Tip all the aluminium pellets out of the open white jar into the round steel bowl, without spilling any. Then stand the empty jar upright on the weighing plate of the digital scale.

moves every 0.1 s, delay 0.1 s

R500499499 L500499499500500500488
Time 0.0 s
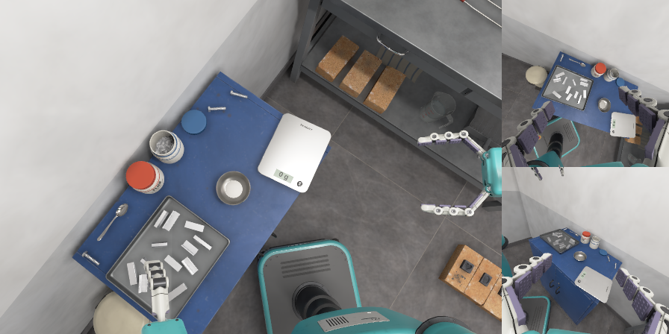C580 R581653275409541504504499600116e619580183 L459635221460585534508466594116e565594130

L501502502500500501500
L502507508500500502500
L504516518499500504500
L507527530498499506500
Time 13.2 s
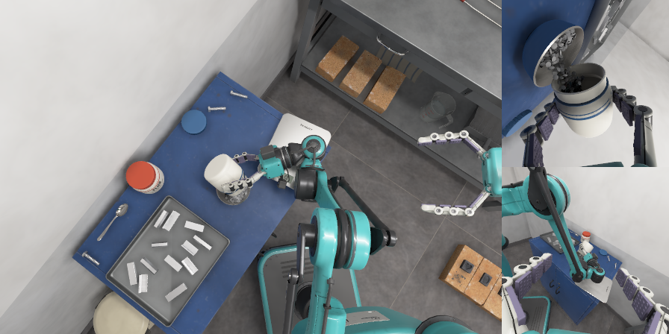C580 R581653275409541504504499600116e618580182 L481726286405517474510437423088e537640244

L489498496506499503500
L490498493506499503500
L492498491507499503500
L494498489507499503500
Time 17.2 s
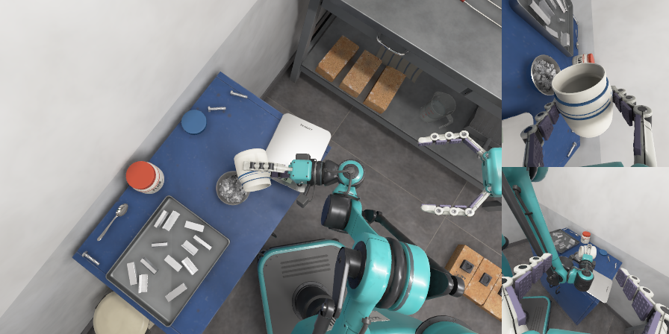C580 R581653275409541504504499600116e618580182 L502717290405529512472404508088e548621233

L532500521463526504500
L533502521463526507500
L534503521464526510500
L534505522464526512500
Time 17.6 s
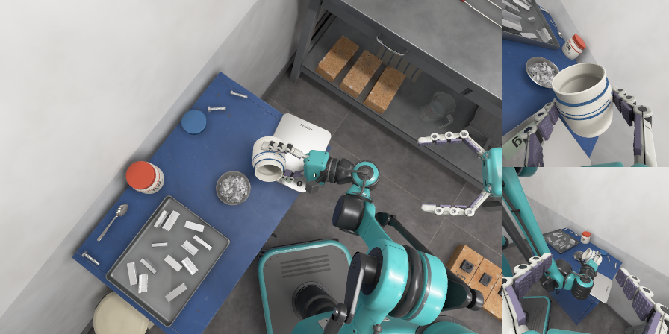C580 R581653275409541504504499600116e618580182 L513718298410533526486418555088e553619230

L534507522464525513500
L532510521464524515500
L531512520465523516500
L528515518464522517500
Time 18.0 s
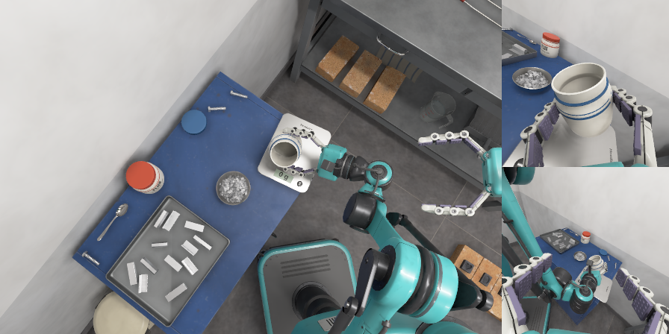C580 R582653275409541504505499600116e618580182 L525721306414534538517449584088e558622230

L526518516465520517500
L522523514470516515500
L518528511477512512500
L511527507486507507500
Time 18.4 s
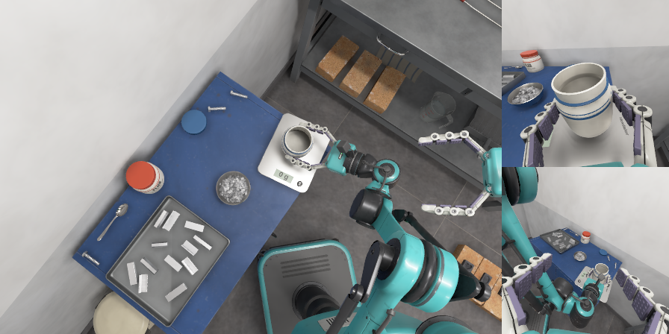C580 R582653275409541504505499600116e618580182 L534728312416534543542490590088e562629233

L505524502
L501517500
L499512499
L499506499
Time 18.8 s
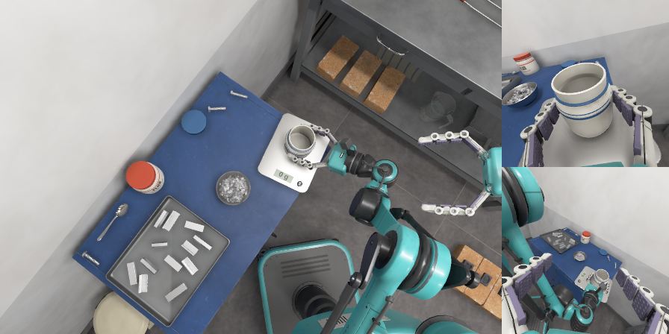C580 R582653276409541504505499600116e618580182 L536736313417534544546500589088e565637235

hold
hold
L499498499500500500500
hold
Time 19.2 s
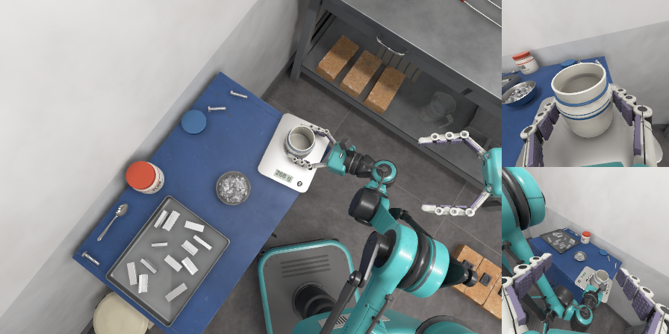C580 R582653275409541504504499600116e618580182 L536737313417534544547500589088e565639236

hold
hold
L499499499500500500528
hold
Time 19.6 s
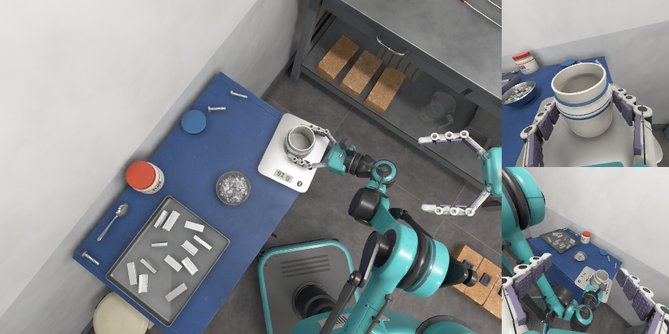C580 R582653276409541504504499600116e618580182 L536737313417534544547500588088e565639236

hold
hold
hold
L504497496
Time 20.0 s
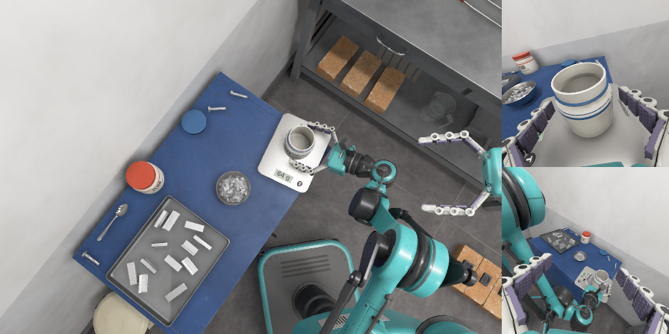C580 R582653275409541504504499600116e618580182 L536737313417534544547500588116e565639236

L509494493500500499500
L521487487
L531479481
L537472478
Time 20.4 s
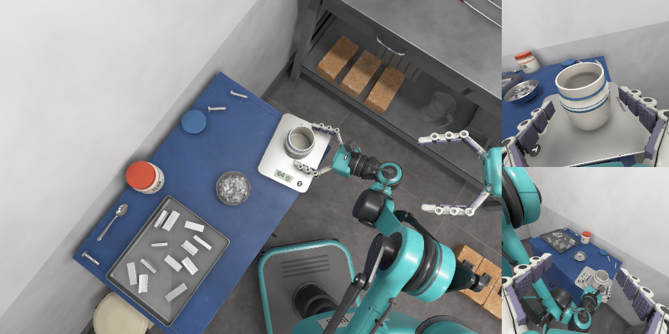C580 R581653276409541504504499600116e618580182 L540735311417535544547500588116e567637234

L537466478
L529469482
L520475487
L510484493
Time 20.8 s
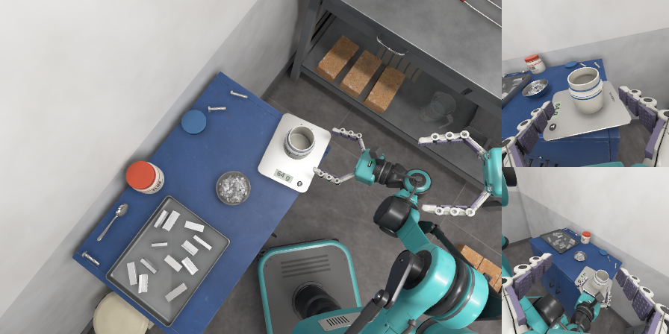C580 R582653275409540504504499600116e618580182 L552725304417535544547500588116e572629227

hold
hold
hold
hold
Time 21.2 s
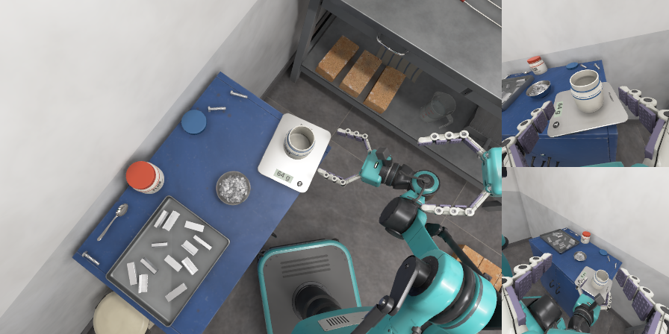C580 R581653276409541504504499600116e618580182 L554722304417535544547500589116e573626225

hold
hold
hold
hold
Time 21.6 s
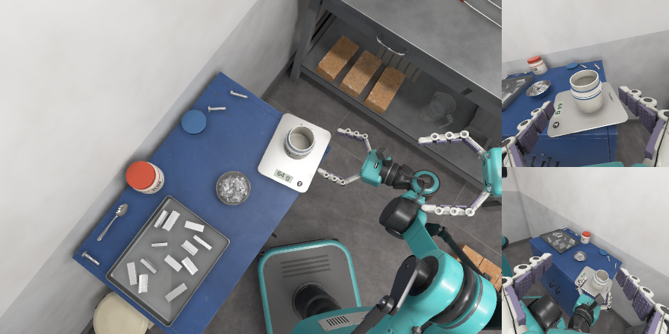C580 R582653275409541504504499600116e618580182 L554722304417535544547500588116e573626225

hold
hold
hold
hold
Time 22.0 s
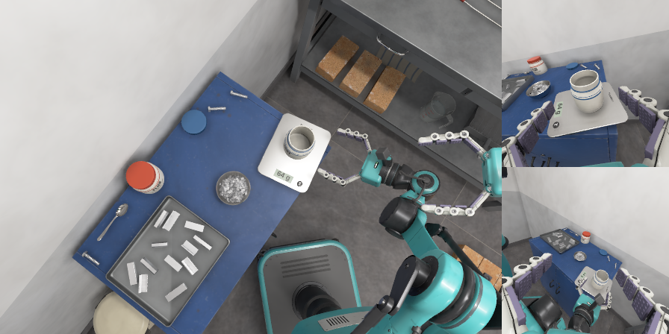C580 R582653275409541504504499600116e618580182 L554722304417535544547500588116e573626225

hold
hold
hold
hold
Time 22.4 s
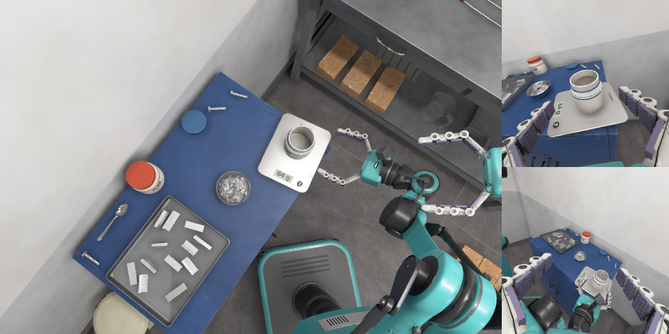C580 R582653275409541504504499600116e618580182 L554722304417535544547500588116e573626225

done
